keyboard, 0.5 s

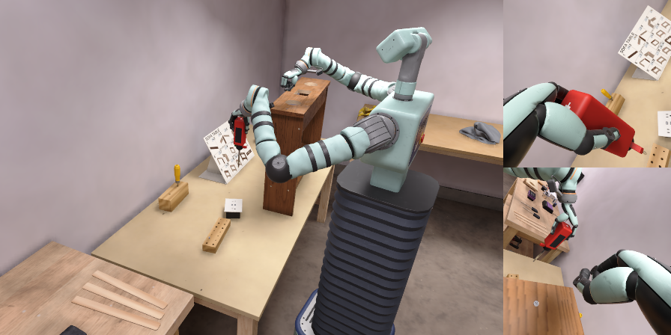R 165 440 1529, -24 96 -14, -84 -28 -47, 0, tips 29 54 86, 17 35 54, 5 34 53. L -30 535 1301, -4 100 9, 71 9 -70, 32, tips 31 -16 103, 16 -63 105, 3 -58 104. Base. Camera 1787, 2 47 88, 100 -4 0

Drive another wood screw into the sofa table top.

L> a45 f107 s27 q4 l1 x15
